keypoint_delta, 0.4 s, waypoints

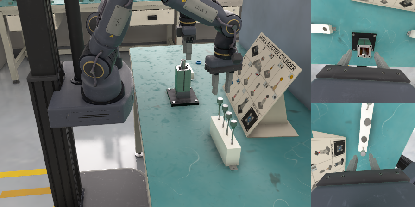R 211 496 996, 0 100 0, -95 0 -31, 35. L 123 479 1301, 0 100 -1, 8 -1 -100, 70. Base. Camera 680, -1 48 88, 100 1 0

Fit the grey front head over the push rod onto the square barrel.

R501500500 L613540576480498486569499492 B500500500
